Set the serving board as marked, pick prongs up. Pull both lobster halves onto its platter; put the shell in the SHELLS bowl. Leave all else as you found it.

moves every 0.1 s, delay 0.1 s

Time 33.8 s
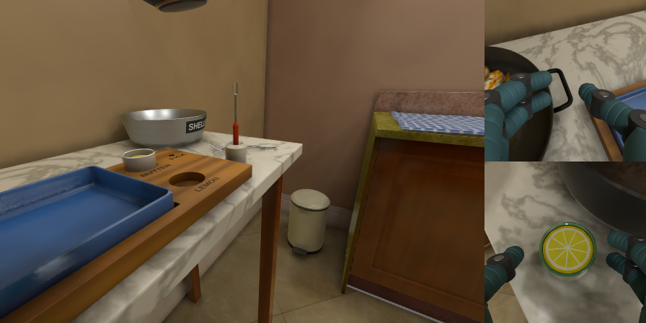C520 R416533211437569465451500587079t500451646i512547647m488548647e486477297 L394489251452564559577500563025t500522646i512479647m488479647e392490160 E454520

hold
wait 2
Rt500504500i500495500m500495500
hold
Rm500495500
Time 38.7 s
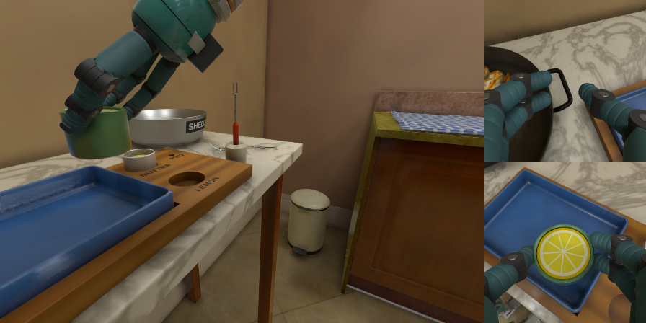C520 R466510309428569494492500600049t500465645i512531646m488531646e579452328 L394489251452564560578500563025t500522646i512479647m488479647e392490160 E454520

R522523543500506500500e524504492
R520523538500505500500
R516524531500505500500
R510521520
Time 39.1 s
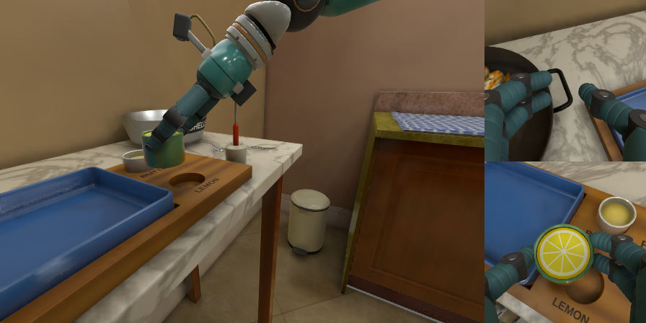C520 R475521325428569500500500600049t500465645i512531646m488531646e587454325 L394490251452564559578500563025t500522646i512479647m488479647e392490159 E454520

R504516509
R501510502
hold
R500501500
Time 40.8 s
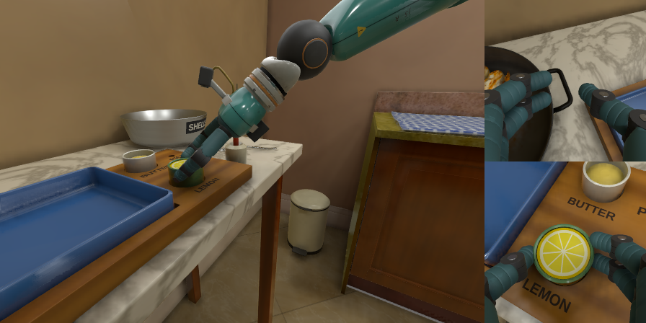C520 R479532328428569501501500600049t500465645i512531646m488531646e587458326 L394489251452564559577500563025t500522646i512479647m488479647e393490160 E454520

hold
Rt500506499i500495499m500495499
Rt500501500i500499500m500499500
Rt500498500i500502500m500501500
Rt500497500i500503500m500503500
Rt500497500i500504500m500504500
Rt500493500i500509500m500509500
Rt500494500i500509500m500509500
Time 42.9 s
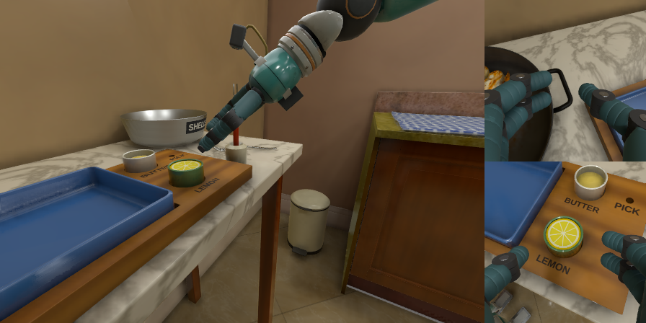C520 R494518327426567508510499600069t500456646i512542647m488543646e605449312 L394490251452564560578500563025t500522646i512479647m488479647e393490159 E454520

R546493510501513505500e538491456
R539493522501515505500
R525493535501515506500
R511493543501513505500
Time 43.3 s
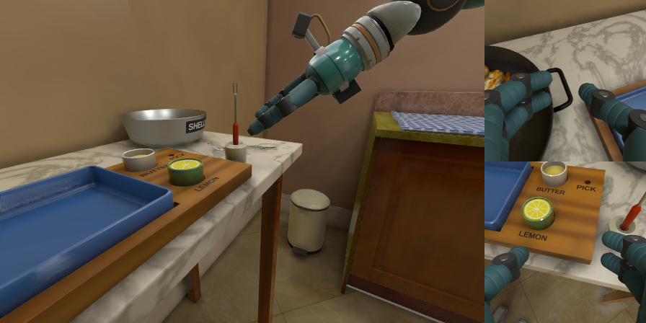C520 R511514336424560525530499595069t500456646i512542647m488543646e617446297 L394489251452564560578500563025t500522646i512479647m488479647e392490160 E454520

R502495542501511504500
R499496535501508503500
R500496524501506502500
R500497515500504501500
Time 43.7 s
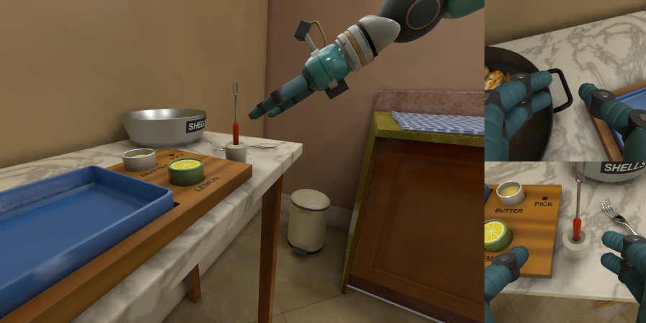C520 R511512351425557535542500591069t500456646i512542647m488543646e615447300 L394489251452564559577500563025t500522646i512479647m488479647e392490160 E454520

R500498507500502501500
hold
hold
hold
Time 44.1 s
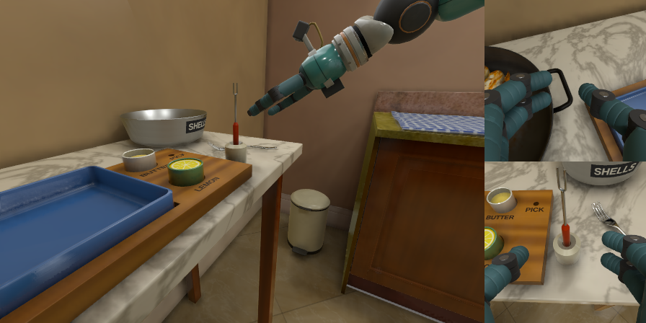C520 R511512353425556536544500590069t500456646i512542647m488543646e615447301 L394489251452564559578500563025t500522646i512479647m488479647e392490160 E454520

R498503501t500504500i500496500m500496500
R494507503t500512500i500488500m500488500
R488514505t500512500i500488500m500488500
R484518507t500512500i500488500m500488500
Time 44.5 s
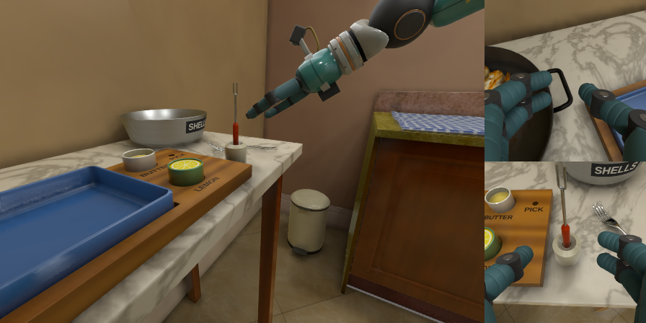C520 R509515354425556536544501590052t500465646i512534647m488534647e613449304 L394489251452564559578500563025t500522646i512479647m488479647e392490160 E454520

R482519508t500502500i500499500m500499500
R483518508t500502500i500498500m500498500
R489512507501500500500t500505500i500495500m500495500
R494506505m500495500
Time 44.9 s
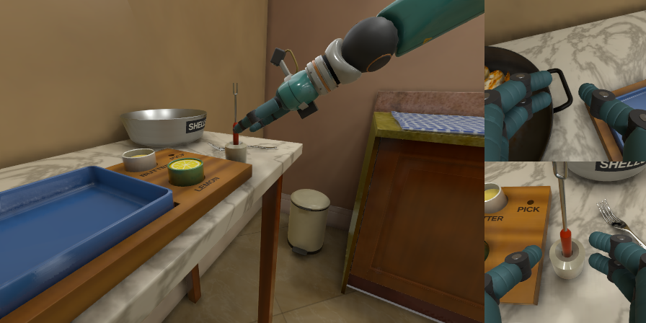C520 R502522357425556536543500590042t500470646i512529647m488529647e605451312 L394489251452564559577500563025t500522646i512479647m488479647e392490160 E454520

R496504502t500505500i500495500m500495500
R496504500t500504499i500497499m500497499
R496504501t500501500i500499500m500498500e497503505
R496505501e498506504 Le500498499
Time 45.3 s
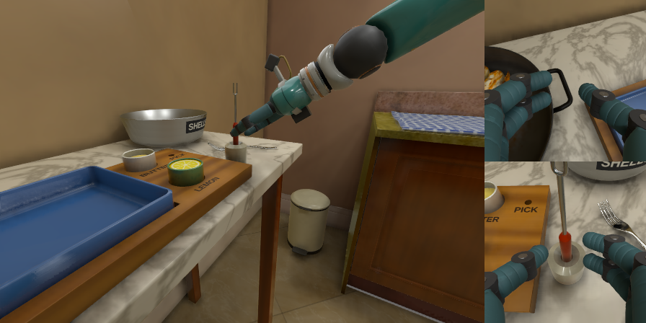C520 R500523358425556536543500590031t500476645i512524646m488524646e603451315 L394489251452564560578500563025t500522646i512479647m488479647e392490160 E454520

R497506501e499508504
R495504502
R493513501
R494510503499501500500
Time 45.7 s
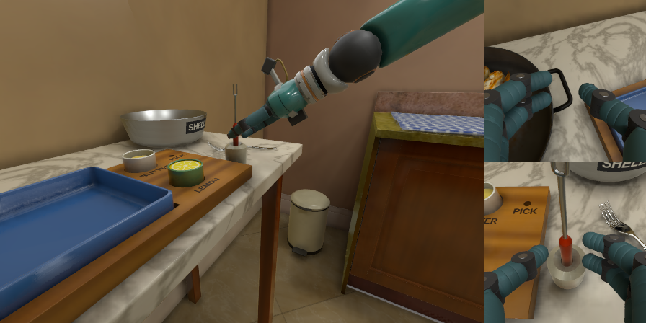C520 R499526359426556536543500590032t500475646i512524647m488524647e602454317 L394489251452564559578500563025t500522646i512479647m488479647e392490159 E454520

hold
R499500500
hold
hold
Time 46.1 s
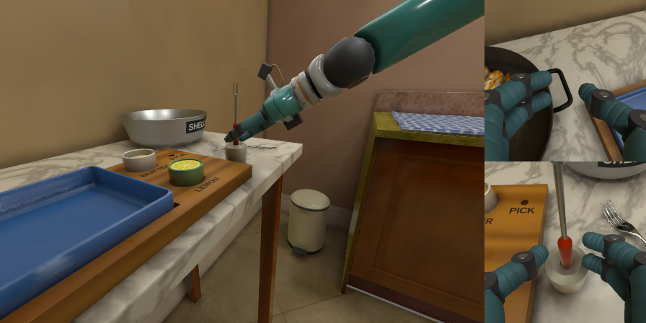C520 R498527359426556536544500590032t500475646i512524647m488524647e601455317 L394489251452564560578500563025t500522646i512479647m488479647e392490159 E454520

Rt500505500i500495500m500495500
hold
Rt500505500i500495500m500495500
Rt500505500i500495500m500495500
Rt500505500i500495500m500495500
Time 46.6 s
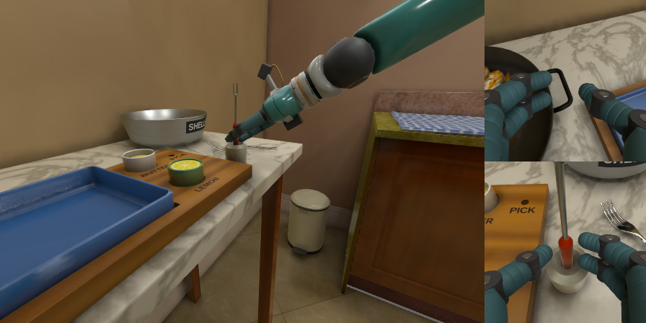C520 R498527359426556536544500590022t500480646i512519647m488519647e601455317 L394489251452564559578500563025t500522646i512479647m488479647e392490159 E454520

Rt500505500i500495500m500495500
Rt500505500i500495500m500495500
Rt500505500i500495500m500495500
Rt500505500i500495500m500495500
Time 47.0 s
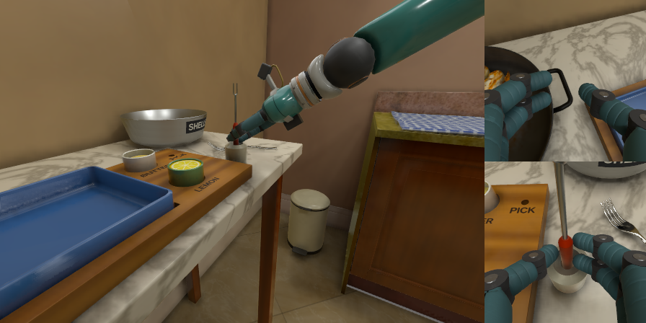C520 R498527359426556536544500590010t500486646i512513647m488513647e601455317 L394489251452564559577500563025t500522646i512479647m488479647e392490159 E454520

Rt500501500i500494500m500499500
Rt500500499i500494499m500500499
Rt500505498i500498499m500496499
Rt500509497i500498498m500494498
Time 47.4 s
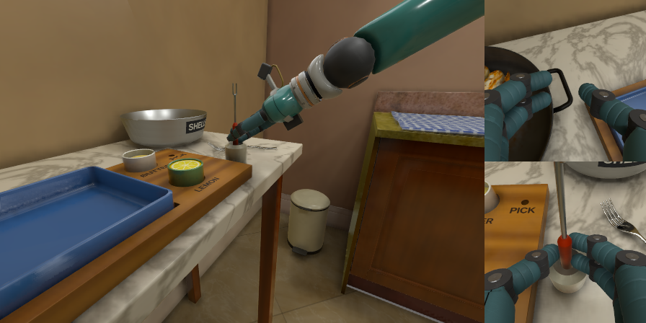C520 R498527359426556536544500590007t500486646i512509647m488513647e601455317 L394489251452564559577500563025t500522646i512479647m488479647e392490159 E454520

Rt500509497i500498498
Ri500496498m500494498
Ri500495498
R500500500
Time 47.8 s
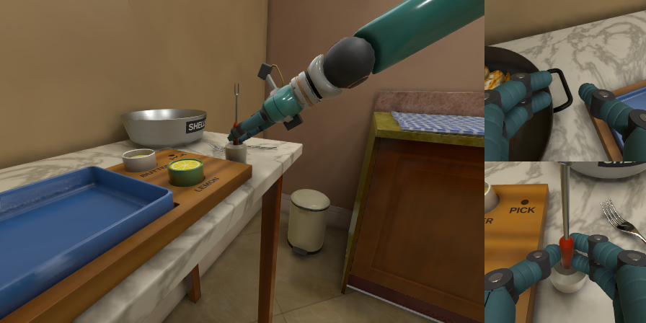C520 R498527359426556536544500590005t500489646i512510647m488512647e601455317 L394489251452564559578500563025t500522646i512479647m488479647e392490159 E454520

Rm500493497
hold
R500498500
R500494500t500508497i500495498
R500487500
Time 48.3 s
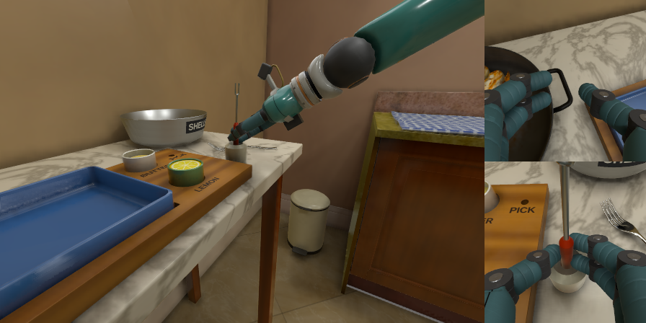C520 R498526359426556536544500590005t500489646i512510646m488512647e602454317 L394489251452564559578500563025t500522646i512479647m488479647e392490159 E454520

R500479500
R498473500i500494498m500492497
R495471500
R485476499500502500500
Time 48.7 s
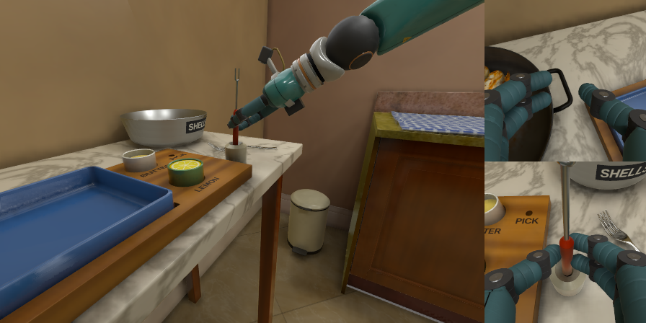C520 R497517359426556536544500590005t500489646i512510646m488512647e603451314 L394489251452564559578500563025t500522646i512479647m488479647e392490159 E454520

R469487499500506500500
R456497498500509500500t500509496
R450501499500510500500m500491497
R450504499500510500500
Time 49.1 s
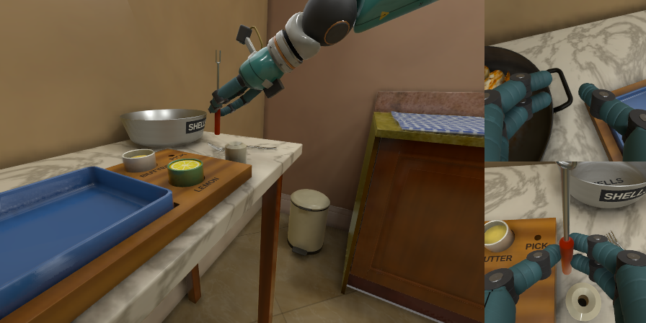C520 R483512359429556543552500585005t500489646i512510646m488512647e592457324 L394489251452564559577500563025t500522646i512479647m488479647e392490159 E454520

R451505498500510501500
R456507498500509501500
R468514499501507500500
R481517500501505500500
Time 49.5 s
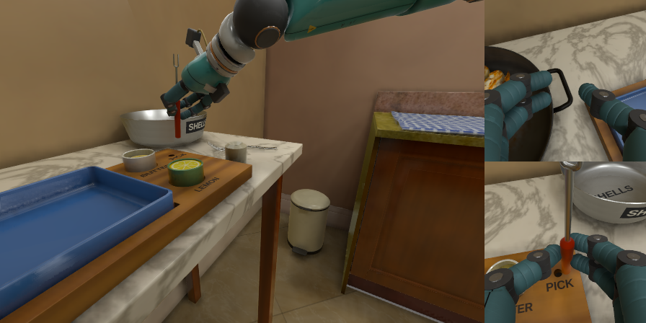C520 R464515359436556552563501577005t500489645i512510646m488512647e572467332 L394489251452564559577500563025t500522646i512479647m488479647e392490159 E454520

R493515500500502500500
R499509500
R500505500
R500502500
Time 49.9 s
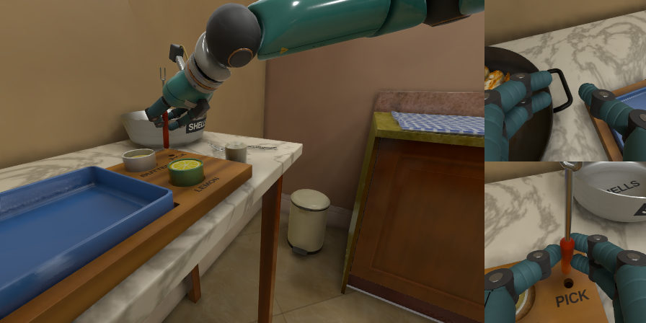C520 R460520359437556554565500576005t500489645i512510646m488512647e569471333 L394489251452564559578500563025t500522646i512479647m488479647e392490159 E454520

hold
hold
R503501498500500498500
R504502496501500497500
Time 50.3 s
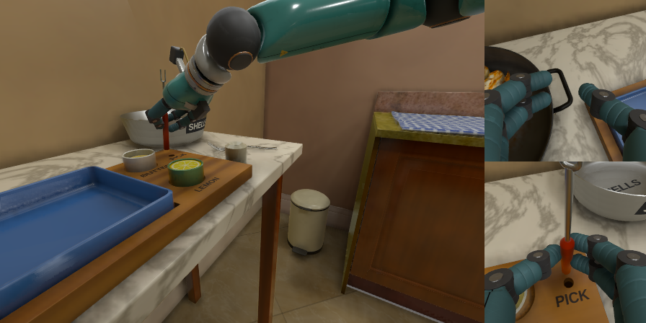C520 R461521359438557554565500576005t500489645i512510646m488512647e570470333 L394489251452564559578500563025t500522646i512479647m488479647e392490159 E454520

R505503495501500496500
R504504496501500496500
R502505497
R501507499
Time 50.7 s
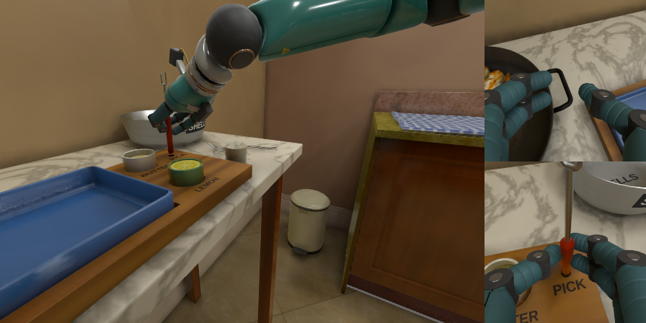C520 R462523357440559555565496576005t500489645i512510646m488512647e569470333 L394489251452564559577500563025t500522646i512479647m488479647e392490159 E454520

R501509500
R500509500
R500509500
R500508500
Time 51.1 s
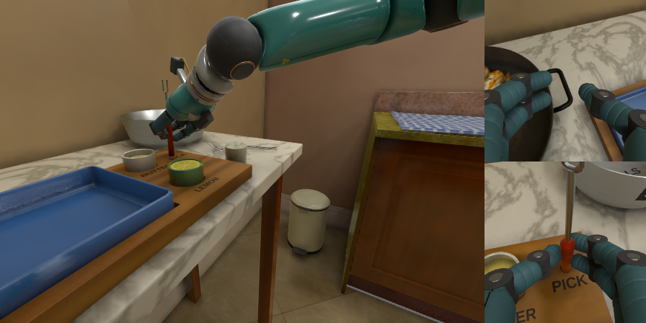C520 R463526357440559555565495576004t500489645i512510646m488512647e569473333 L394489251452564559577500563025t500522646i512479647m488479647e392490159 E454520

R500505500
hold
hold
Rt500506497i500496498m500493497
Rt500502499i500499499m500498499
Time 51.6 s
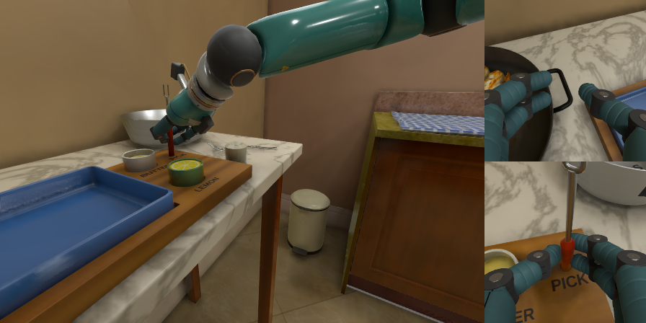C520 R463528357440559555565496576005t500489645i512510646m488512647e569473333 L394489251452564559578500563025t500522646i512479647m488479647e392490159 E454520

Rt500499500i500501500m500501500
Rt500498500i500502500m500502500
Rt500497500i500503500m500503500
R500500500t500496500i500504500m500504500
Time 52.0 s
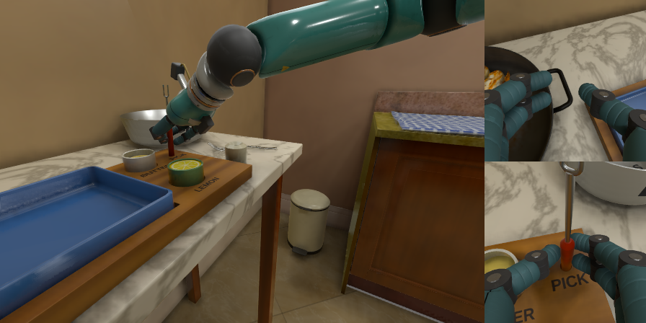C520 R463528357440559555565496576009t500487646i512512646m488514647e569473333 L394489251452564559578500563025t500522646i512479647m488479647e392490159 E454520

Rt500488500i500512500m500511500
Rt500489500i500512500
hold
hold
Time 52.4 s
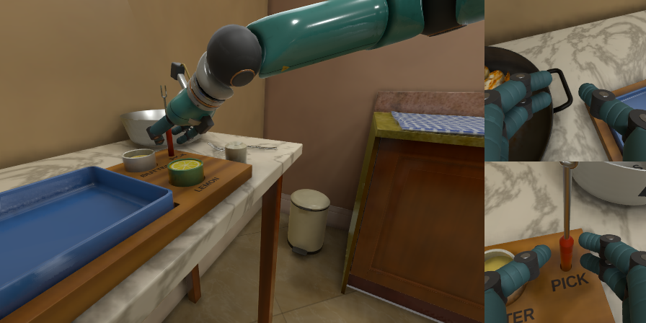C520 R463528357440559555565496576031t500475646i512523646m488524647e569473333 L394489251452564559577500563025t500522646i512479647m488479647e392490159 E454520

hold
Rt500499500
hold
hold
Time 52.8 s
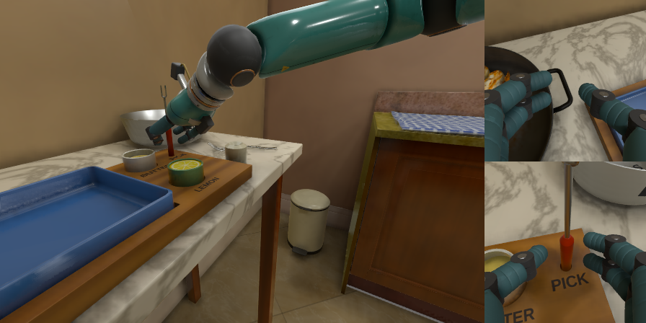C520 R463528357440559555565496576034t500474646i512525646m488525647e569473333 L394489251452564559578500563025t500522646i512479647m488479647e392490159 E454520

hold
R502497498
R506494495
R511487490
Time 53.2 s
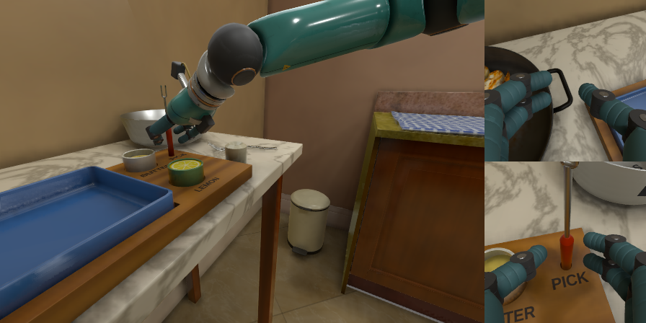C520 R464526356440559555565496576034t500474646i512525646m488525647e570472333 L394489251452564559578500563025t500522646i512479647m488479647e392490159 E454520

R516481487
R521473487499502500500
R525468489498503499500
R527463492497504499500
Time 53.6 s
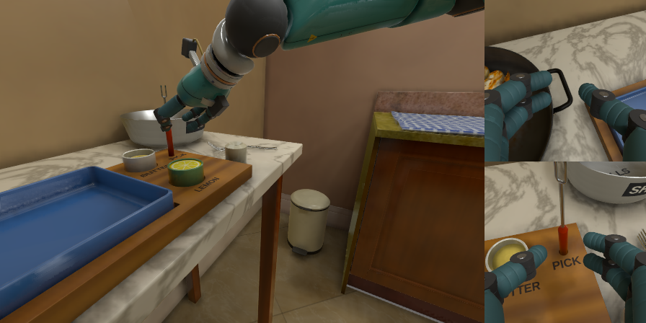C520 R472516351442560555567496574034t500474646i512525646m488525647e578465331 L394489251452564560578500563025t500522646i512479647m488479647e392490159 E454520

R529460496497506499500
R529459498497506499500
R527460498497506499500
R524466499497505499500
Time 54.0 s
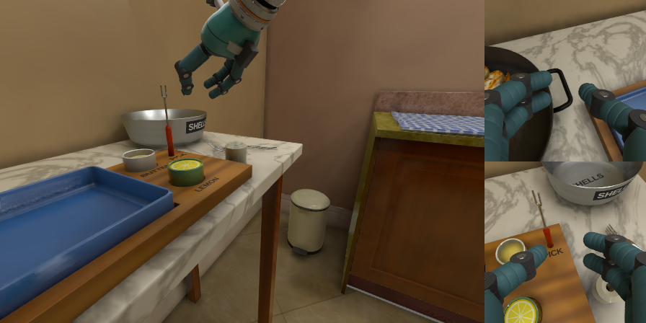C520 R485499349447563558573499568034t500474646i512525646m488525647e589454324 L394489251452564560578500563025t500522646i512479647m488479647e392490159 E454520

R519473499498504500500
R513481500499503500500
R508488500499502500500
hold
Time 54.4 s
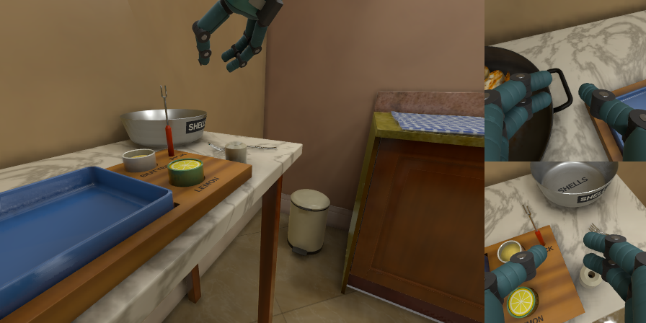C520 R491490349450564558576500565034t500474646i512525646m488525647e594450320 L394489251452564559578500563025t500522646i512479647m488479647e392490159 E454520

R501499500
hold
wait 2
B500503501
B500506502
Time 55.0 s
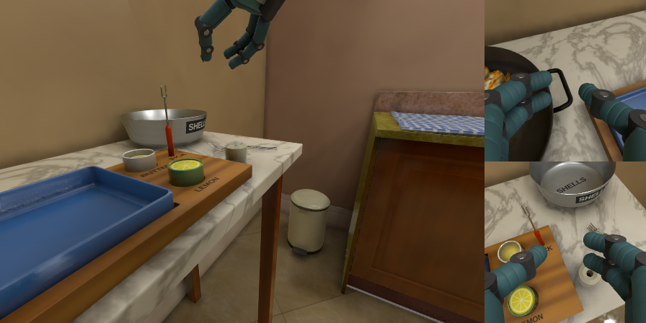C520 R491490349450564558576500565034t500474646i512525646m488525647e594450320 L394489251452564559577500563025t500522646i512479647m488479647e392490159 E454520

B500510503
B501513504
B501516506
B501519507
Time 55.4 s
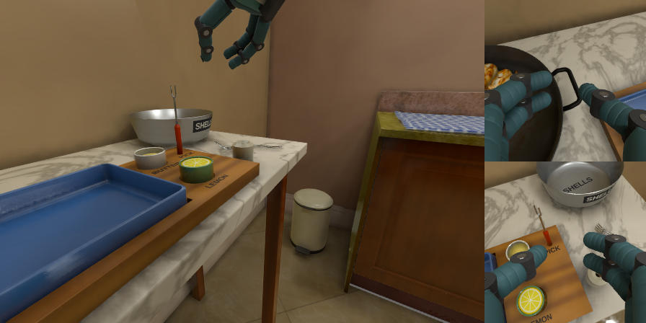C520 R491490349450564558576500565034t500474646i512525646m488525647e595450320 L394489251452564559577500563025t500522646i512479647m488479647e392490159 E454520

B501521507
B501524508
B501527509
B501530510
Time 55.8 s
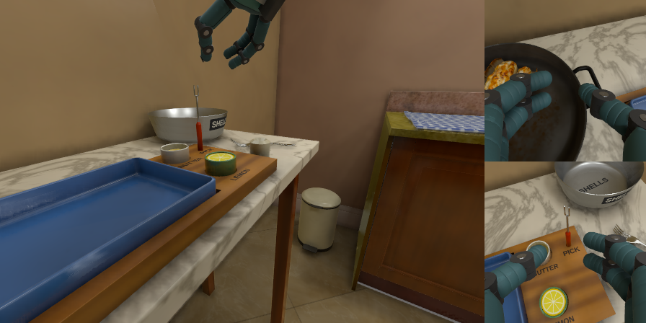C520 R491490349450564558576500565034t500474646i512525646m488525647e594450320 L394489251452564559577500563025t500522646i512479647m488479647e392490159 E454520

B501531510
B501533511
B501535512
B502537512
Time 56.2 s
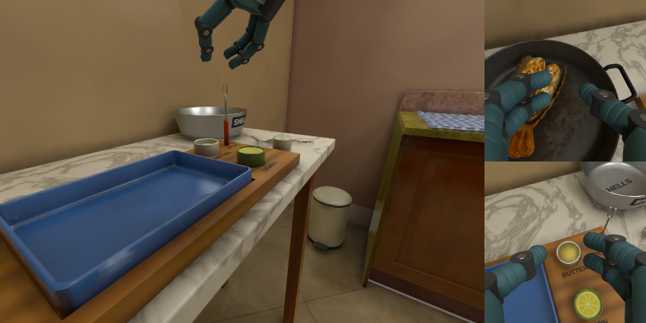C520 R491490349450564558576500565034t500474646i512525646m488525647e594450320 L394489251452564559577500563025t500522646i512479647m488479647e392490159 E454520

B502538512
B501539513
B501539514
B501540513
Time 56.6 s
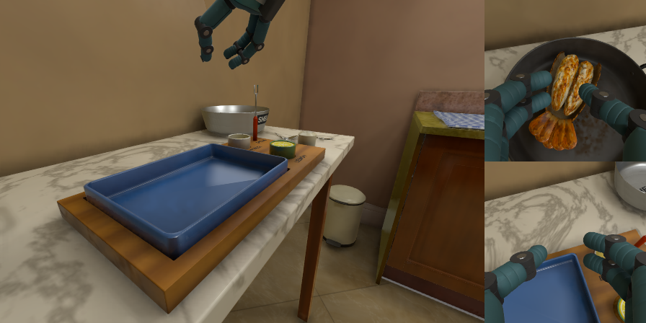C520 R491490349450564558576500565034t500474646i512525646m488525647e595450320 L394489251452564559578500563025t500522646i512479647m488479647e392490159 E454520

B502540513
B502540513
B501539513
B501539513
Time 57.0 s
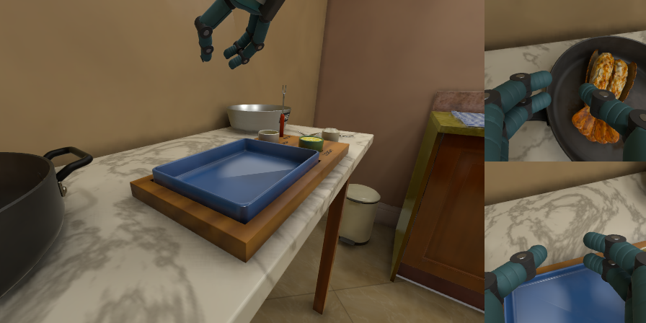C520 R491490349450564558576500565034t500474646i512525646m488525647e595450320 L394489251452564559578500563025t500522646i512479647m488479647e393490159 E454520

B501538513
B501536512
B501535512
B502534511
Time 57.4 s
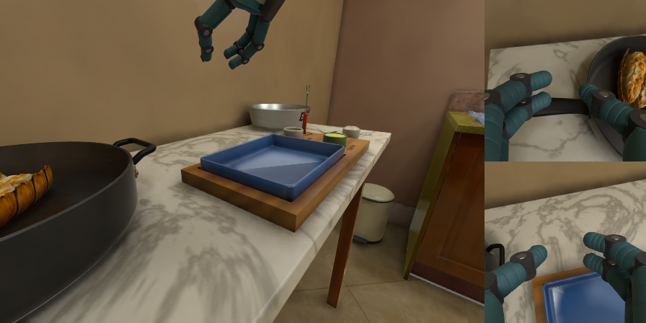C520 R491490349450564558576500565034t500474646i512525646m488525647e595450320 L394489251452564559578500563025t500522646i512479647m488479647e392490159 E454520

B502532511
B501529510
B501527509
B501525508
